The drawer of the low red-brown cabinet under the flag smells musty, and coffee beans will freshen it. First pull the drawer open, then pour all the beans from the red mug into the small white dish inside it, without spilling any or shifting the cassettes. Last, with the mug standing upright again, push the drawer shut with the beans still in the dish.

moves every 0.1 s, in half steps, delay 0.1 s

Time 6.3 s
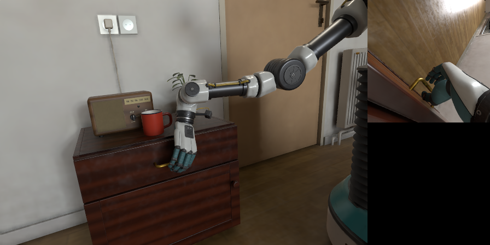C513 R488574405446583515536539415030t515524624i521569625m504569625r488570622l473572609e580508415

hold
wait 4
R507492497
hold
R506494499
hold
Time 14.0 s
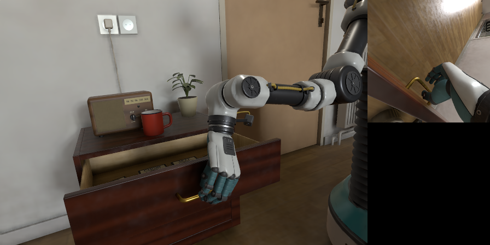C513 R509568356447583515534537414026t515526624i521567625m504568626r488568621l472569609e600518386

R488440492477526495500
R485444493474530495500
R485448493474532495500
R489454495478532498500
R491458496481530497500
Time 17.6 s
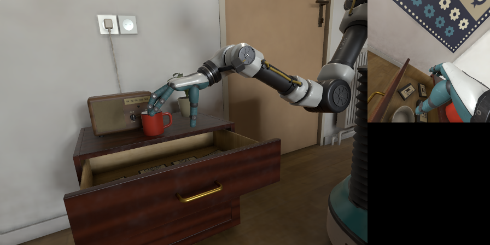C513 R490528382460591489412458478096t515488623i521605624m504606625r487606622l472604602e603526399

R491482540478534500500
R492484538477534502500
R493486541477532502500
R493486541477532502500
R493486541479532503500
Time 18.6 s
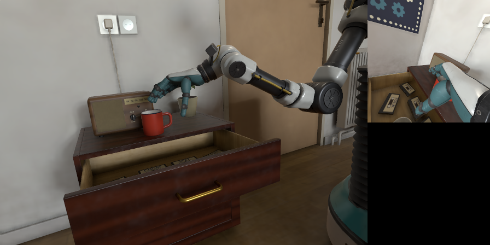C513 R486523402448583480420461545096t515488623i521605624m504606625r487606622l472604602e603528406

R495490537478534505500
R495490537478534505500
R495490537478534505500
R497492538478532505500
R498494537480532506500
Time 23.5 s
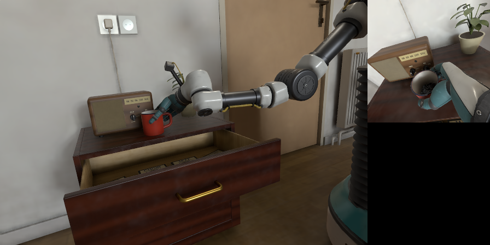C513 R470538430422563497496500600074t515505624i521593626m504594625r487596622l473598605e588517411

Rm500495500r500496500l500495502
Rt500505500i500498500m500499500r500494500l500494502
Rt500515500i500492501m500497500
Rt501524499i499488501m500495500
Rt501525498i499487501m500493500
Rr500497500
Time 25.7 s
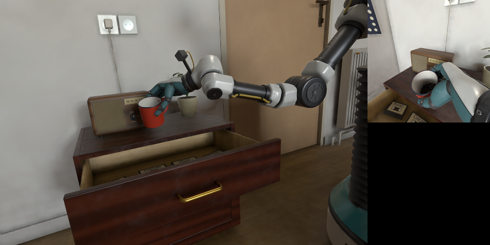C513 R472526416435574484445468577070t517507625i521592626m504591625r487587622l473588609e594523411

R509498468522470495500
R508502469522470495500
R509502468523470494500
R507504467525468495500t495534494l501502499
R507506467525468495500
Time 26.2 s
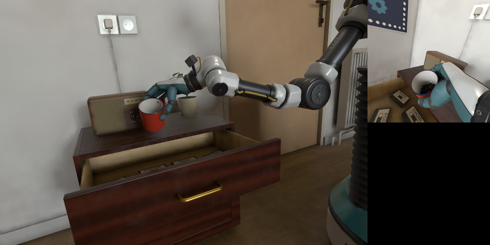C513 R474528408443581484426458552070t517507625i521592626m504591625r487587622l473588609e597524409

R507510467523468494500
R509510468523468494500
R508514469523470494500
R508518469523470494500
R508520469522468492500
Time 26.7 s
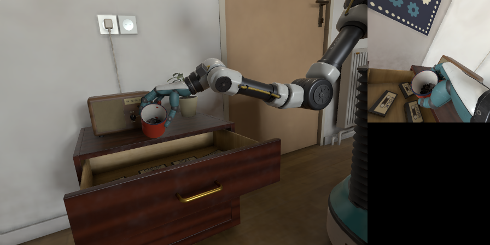C513 R476532401451586486414455524070t516507625i521591626m504591625r487587622l473589609e597525408

R508520472522466492500t494534494r501497500l500501500
R507520474520466494500
R508522477519468493500
R510524478519466493500
R512526481518466495500
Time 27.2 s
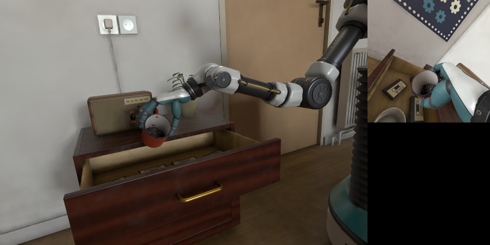C513 R478538394460591489409459491070t514507624i521591626m504591625r488588622l472591608e596524408

R512528484517464496500
R512530489516464498500t498534494i500485500
R510530492514464500500
R511530498515464503500
R509532504516464505500
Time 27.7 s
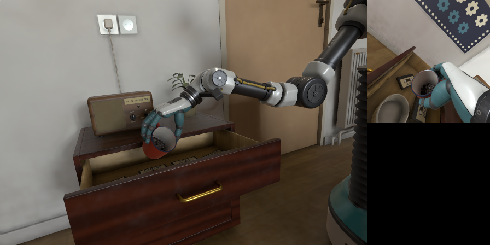C513 R480548391466594491417466456070t514506624i522591626m504591625r488588622l472592608e595523411

R509530508515468507500
R509526513513472509500
R508518510511478509500
R505510508507486507500t499534494i499485500
R502502504504492505500
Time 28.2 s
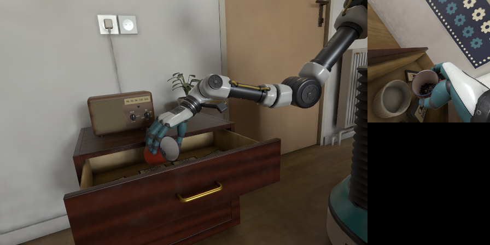C513 R482555393462592493433467433070t514506624i522591626m504591625r488588622l472592608e595524417

hold
hold
hold
R503494499
Rt500534494
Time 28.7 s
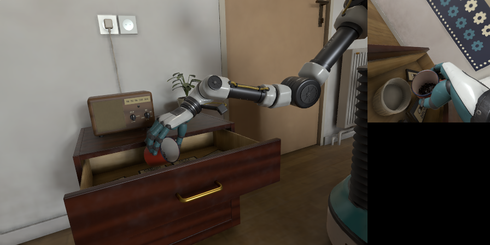C513 R482556393461592493435467432070t514506624i521591626m504591625r488588622l472592608e595524418

hold
hold
hold
hold
hold
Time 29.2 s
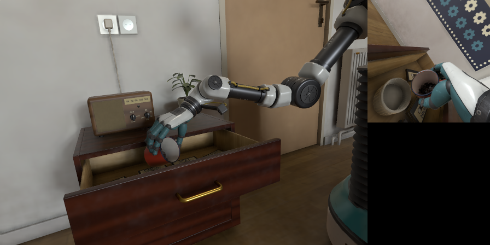C513 R482556393461592493435467432070t515507624i521591626m504591625r488588622l472591608e595524418

hold
hold
hold
hold
hold
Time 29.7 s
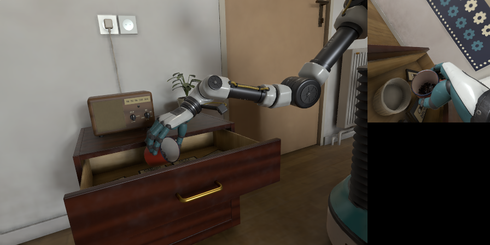C513 R482556393461592493435467432070t515507624i521591626m504591625r488588622l472591608e595524418

hold
hold
hold
hold
hold
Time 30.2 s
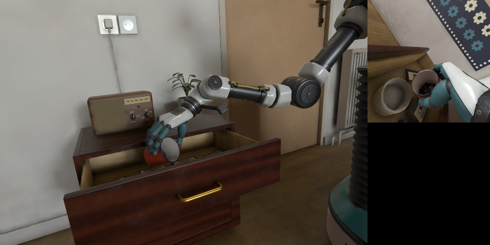C513 R482556393461592493435467432070t515507624i521591626m504591625r488588622l472591608e595524418

hold
Rt500534494r500497500
hold
hold
hold
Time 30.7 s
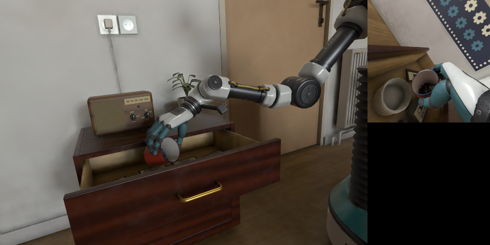C513 R482556393461592493435467432070t515507624i521591625m504591625r488588622l472591608e595524418

hold
hold
hold
R503498502504498505500
R504502505506494509500
R505508508512488515500
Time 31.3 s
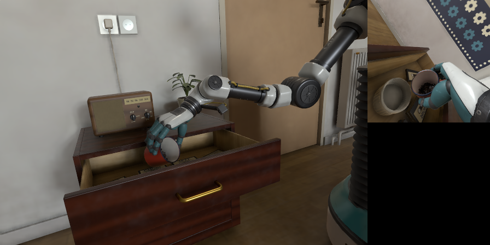C513 R482556393460591494435467431070t516507624i521592625m504591625r488588622l472591608e595524418

R505508508514486519500
R508508505515484521500
R508506503515486521500
R508504498515488521500
R509502494513488520500
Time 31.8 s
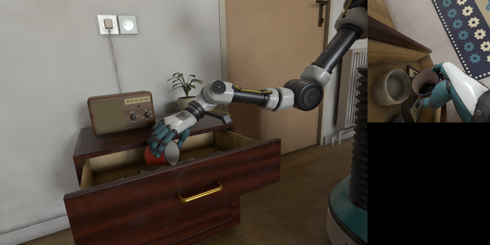C513 R482558395447585498449467421070t516507624i521592625m504591625r488588622l472591608e598527420

R508498491511488519500
R509498494513490518500
R509498494511492516500
R509498494511492516500
R509498494510494514500
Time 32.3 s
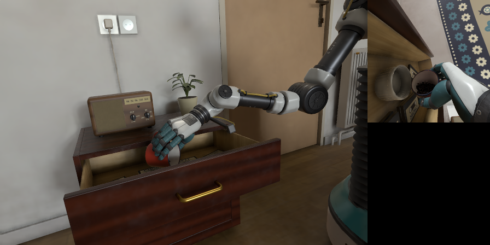C513 R483559394435576501461468414070t516507624i521592625m504591625r488588622l472591608e603530420

R506496494509494513500
R506496494509494513500
R508496495509494513500
R508496495507496512500
R508496495508496510500
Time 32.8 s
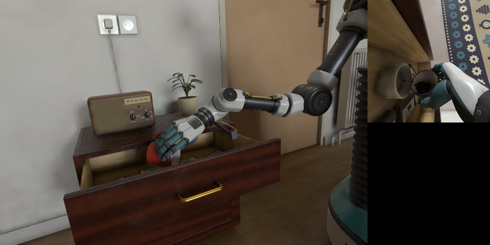C513 R485559393426567503470472409070t516507624i521592625m504591625r488588622l472591609e606532419

R508498495508496510500
R508496495508494510500t498533494i499484500l502499500
R508496495507496512500
R507496497507496512500
R507498497508496510500
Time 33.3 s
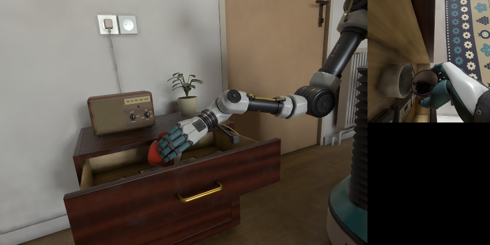C513 R486559392420560505476475406070t516507624i521591625m504591625r488587622l473590609e608533419

R507496497508496510500
R507496497508496510500
R507496497506496509500
R507494497508496510500
R507496497508498510500
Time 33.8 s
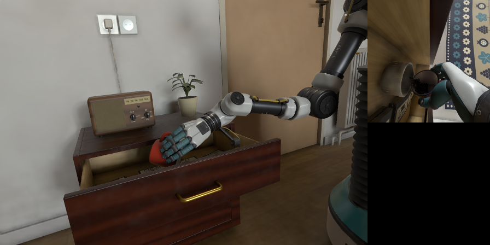C513 R487559392415553505481479404070t516507624i521591625m504591625r488587622l474590609e610534419

R508496495508498510500
R508496495508496510500r500497500l499500500
R507496497507496512500
R507496497507496512500
R508496498508498510500
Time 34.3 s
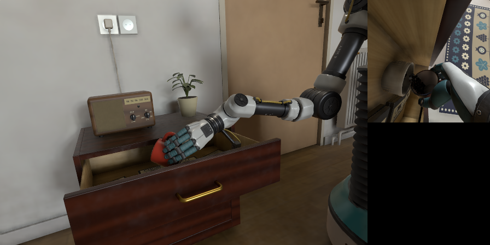C513 R488559391411545506485484402070t516507624i521591625m504591625r487587622l473590609e613535419

R509496497508498510500
R509498497510496511500
R507496497509496513500
R507496497510496514500
R508496498511496512500t496534494l501501500
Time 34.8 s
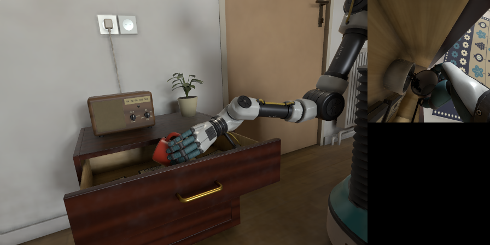C513 R489559390407537507489490401070t516507624i521591625m504591625r487587622l472590609e615537419

R509496497513496513500
R509494497512496515500
R509496497512496515500
R508496498513496513500r501496500l501498501
R508494498511496512500
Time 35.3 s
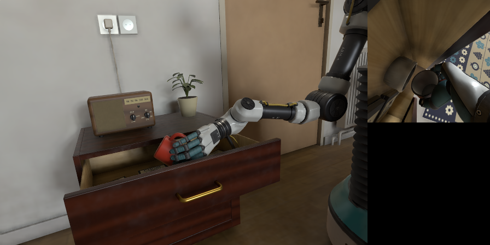C513 R491559390403524507493499400070t514507624i521591625m504591625r487588622l472591608e618538419

R508494498510496511500
hold
hold
R501494498502500501500
Rt499534494l501500500
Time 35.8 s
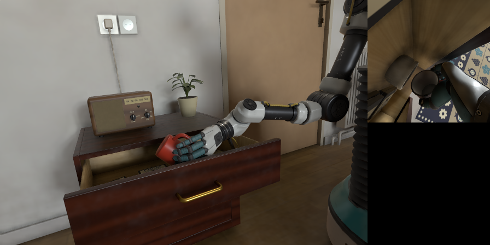C513 R492558390402517506495505400070t515507624i521591625m504591625r488588622l473591609e620538420

hold
R501492498499500497500
R499486497499498494500
R499476497499500487500
R500468500498502477500
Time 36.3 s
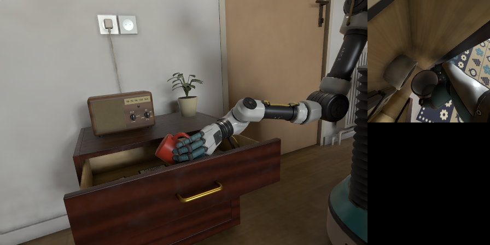C513 R492557389402519505496506400070t515507624i521591625m504591625r488588622l473592608e619538420

R499460502492508471500
R498454506485516471500
R496454509478522474500
R495456511474526478500
R494458513470528483500
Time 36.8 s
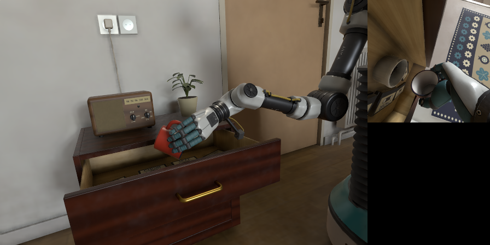C513 R491549391410542512485496401070t515507624i521591625m504591625r488588622l473592608e616537416

R491458513466530486500
R492462516465532487500
R492464516466532490500
R494466517465530492500
R491466518464530493500
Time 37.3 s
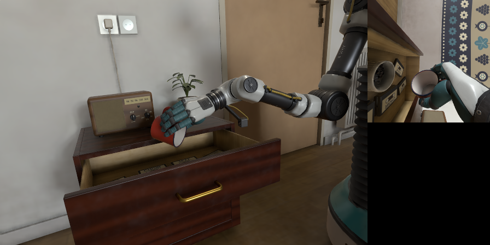C513 R490541395420557520459472413070t515507624i521591625m504591625r488588622l473592608e614536413

R491468521464530493500
R491470521466530494500
R491472521466528494500
R490472522464528496500
R491474525463530495500t500534494l500499500
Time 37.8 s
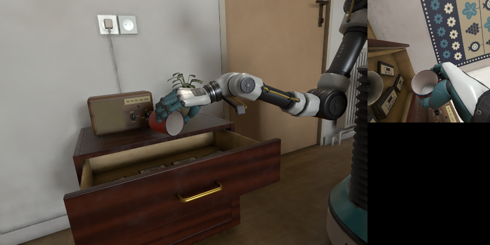C513 R487535401429568519438452438070t515507624i521591625m504591625r488588622l473592608e612535412

R492476523463530495500
R492476523464528496500
R492476523463528498500
R491478525463530498500
R492480523465530499500
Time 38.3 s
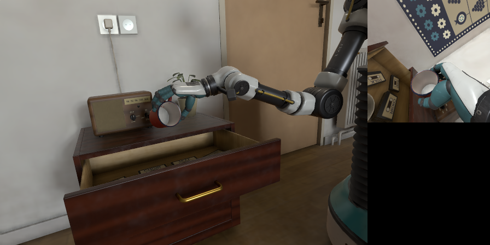C513 R485530407436576512425440473070t517507624i521591625m504591625r488587622l473589609e609533413

R490480522465530499500
R490482522465528499500
R490484522464530501500t497534494i500484500m501492499r500497500
R492486523464530501500
R491486521465530503500
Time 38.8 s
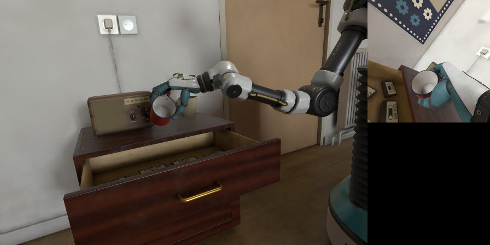C513 R482528413439579504422439513070t517506624i521591625m504591625r488587622l473589609e606531414

R491488521465530503500
R491490521465532503500
R491490521466532502500
R491490521466532504500
R491492518466532504500
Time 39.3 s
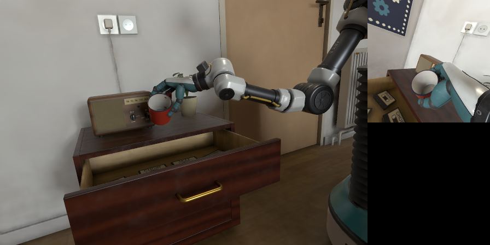C513 R479526418437578496432447550070t517506624i521591625m504591625r488587622l473589609e602529414

R491494518466532504500t496534494
R492496516468532506500
R494498517468532506500
R492498516467532507500
R491500518467532507500
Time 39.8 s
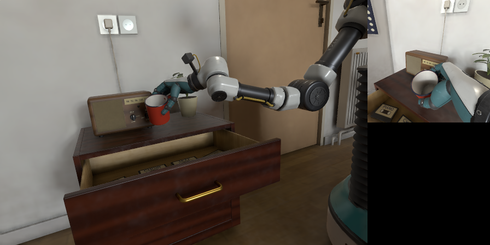C513 R477526422433574493450462577070t516506624i521591625m504591625r487587622l473590609e598526413

R491502518469534508500
R494504517470534507500
R494508517470534507500
R494512517471532508500
R495520516473530509500
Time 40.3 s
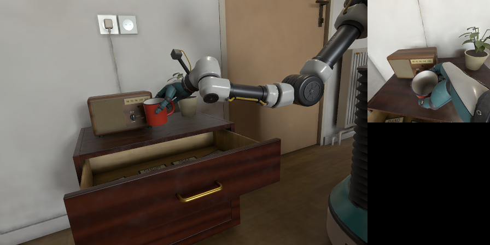C513 R474528427426567494480487597070t516506624i521591625m504591625r487587622l472590609e593521412

R495526511478524508500
R497534508485516505500
R500532504493510503500
R502526501497504501500
R503514499
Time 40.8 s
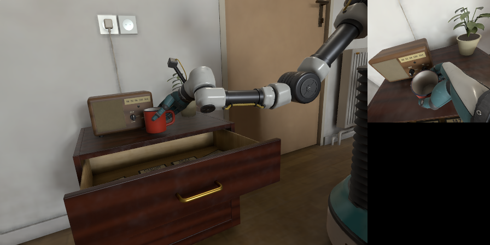C513 R472536430422563497496500600070t516506624i521591625m504591625r487587622l472590609e590519411

hold
hold
Rt497526497i499488501m500494500r500498500l501501500
Rt499509500i500496500m500498500r500499500
Rt500499500i500501500m500501500r500501500l500501500
Rt500497500i500503500m500503500r500503500l500501500
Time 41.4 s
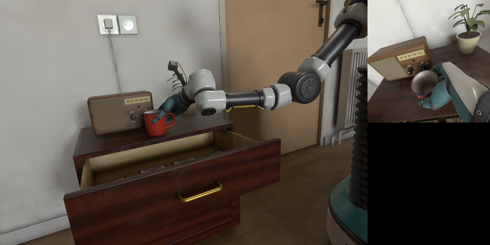C513 R472538430422563497496500600071t515506624i521592626m504591625r487587622l473591608e590519411

Rt500496500i500505500m500505500r500505500l500503499
Rt500484498i500511499m500515500r500515500l500511495
Rt500483498i500508500m500512500r500516500
Rt500488499i499505500m500508500l499509496
Ri499503500r500505499
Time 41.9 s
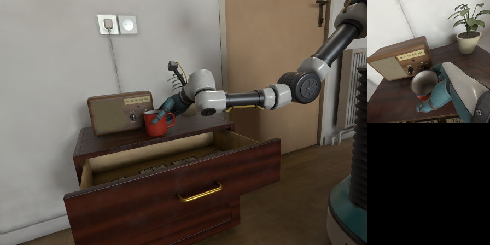C513 R472538430422563497496500600093t515494624i522601625m504602625r487599622l473599605e590519411

Rt500501500
R503492499
R508476498
R514456500
R526436500
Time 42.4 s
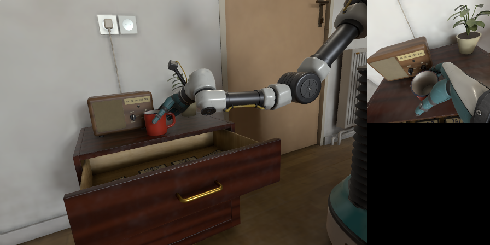C513 R473537430422563497496500600096t515487623i521606624m504606625r487607621l472603603e591519411

R533424500
R533428500
R526442500
R514468500
R507484500
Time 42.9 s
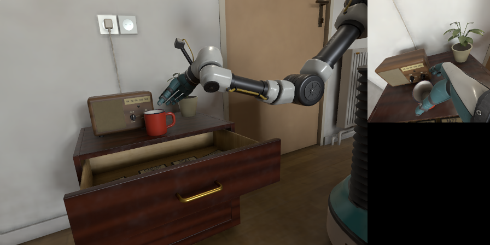C513 R479521430422563496496500600096t515487623i521606624m504606625r487607621l472603603e593521411

hold
hold
R501496498
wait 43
Rt500504502i500499501m500499500r500498500l500499501
R503494492504494498500t500516502i500483502m500488500r500487500l500490505
R504494486509484497500r500487500
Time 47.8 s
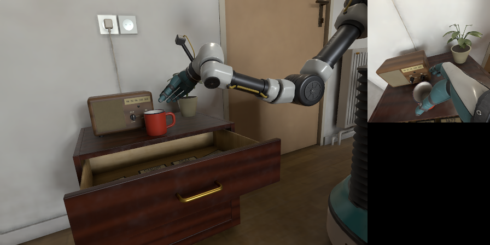C513 R480520430422563497496500600096t515488623i521606624m504606625r487606621l472603603e593521411

R506494475515474495500m500488500r500488500l501491504
R509494468520464491500i500492499m500488500r500487500l501489502
R509492460524458492500i500491499m500488500r500487500l500489501
R510490459527456491500t499502498i500489500m500488500r500488500l500487500
R512494455527454491500t499508499i500488500m500488500r500488500l500488500
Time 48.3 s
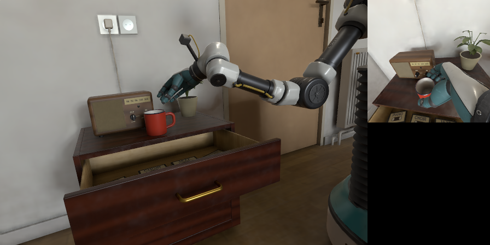C513 R481519423428568487472488595066t516504625i521584625m504586625r487584621l473584609e596524410

R513494454529454492500t500510500i500489500m500488500r500489500l500494500
R513496454529454492500t500511500i500495500m500495500r500495500l500495500
R512496451530454493500t500511500i500497500m500495500r500497500
R514498452529456495500t500503500m500499500
R515500450529456495500t501506499i500494499m500495499
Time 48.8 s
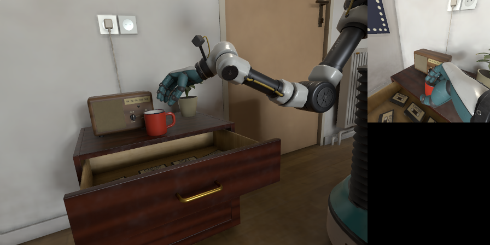C513 R484519413439576480440471574041t515516625i521571625m504573625r487571621l473573609e601527408

R514500449529454495500t500504500i500499500m500498500
R515502448529454495500t500509498i500497499m500498499
R515506448530454498500t501517496i500493498m500496499
R516506449530454498500t500502500i501500500m500499500
R515508448530454498500t500495502i500504501m500502501
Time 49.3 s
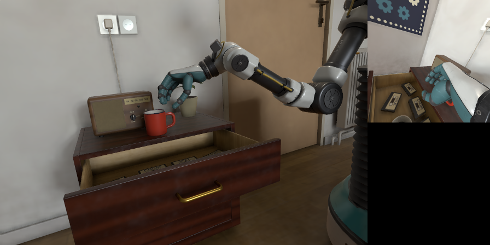C513 R488521399451585479415459532022t515529623i521565624m504568624r487570621l473572609e603528405

R515508448529454500500
R515510448529454500500
R517510447529454500500
R517510447529454502500
R517512447529454502500
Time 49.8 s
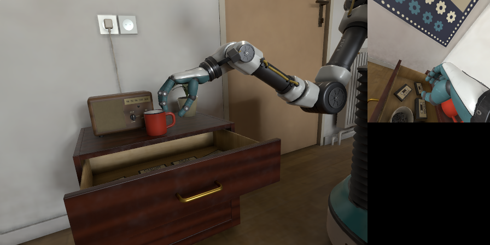C513 R492525386460590484411457486030t515524625i521569625m504569625r487570621l473572609e603528402

R516514449529454502500
R516516449528454501500
R516518449527452503500
R515518450527452503500
R516518453528452504500
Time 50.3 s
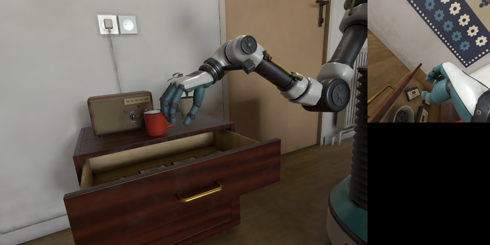C513 R496529373463592491426465443030t515524625i521569625m504569625r487570621l473572609e602525398

R518518454526452505500
R518520454526452505500
R518522457526452505500
R518522457526452505500
R519524460526452505500
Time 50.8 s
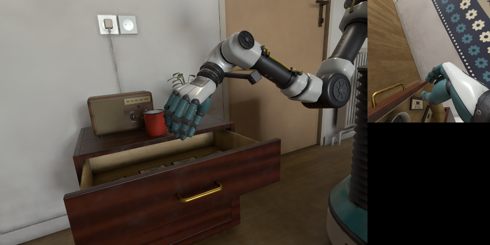C513 R499535362462592497458480412030t515524625i521569625m504569625r487570621l473572609e599522394

R518524461526452505500
R519530467526452505500
R519532470525454506500
R521538475526454507500
R520544484529454507500
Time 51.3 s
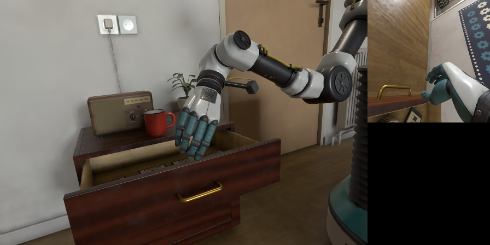C513 R504543354458591501498500400030t515524625i521569625m504569625r487570621l473572609e597517389

R518552495532456506500
R521562504535460508500
R522568510536466511500
R520570513531476511500
R513564513523486508500
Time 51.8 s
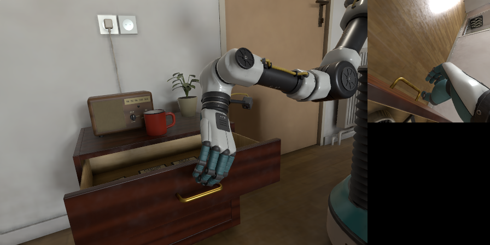C513 R508558353450586510532528409030t515524625i521569625m504569625r487570621l473572609e597515385

R505556515513494506500
R497542515
R496532517
R497524512
R501512506
